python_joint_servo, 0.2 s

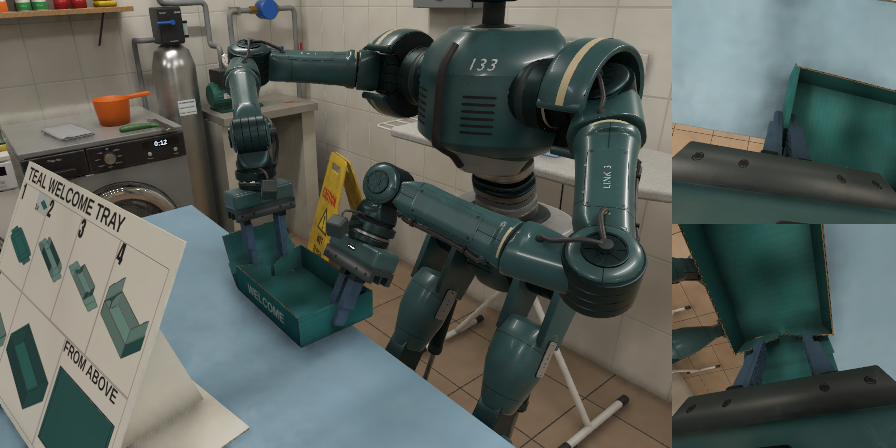R joints 98 36 -109 103 -84 69 -24, 448 -117 54, 1 11 -99, 100 -2 1, 48. L joints 58 33 -75 119 -144 93 77, 448 90 28, 50 -1 -87, -1 -100 0, 6. Torso joints 391. Base. Camera 829 643 477, -52 -75 -41, -81 59 -4
right.servo_j([1.718, 0.625, -1.907, 1.795, -1.463, 1.203, -0.424])
right.gripper.move(0.048)
left.servo_j([1.010, 0.575, -1.311, 2.083, -2.517, 1.630, 1.338])
left.gripper.move(0.006)
torso.move(0.391)
base.move(0.000, 0.000, 0.000)

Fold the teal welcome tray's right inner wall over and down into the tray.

right.servo_j([1.710, 0.619, -1.910, 1.785, -1.452, 1.208, -0.436])
left.servo_j([0.984, 0.576, -1.326, 2.050, -2.518, 1.589, 1.332])
left.gripper.move(0.005)
torso.move(0.389)
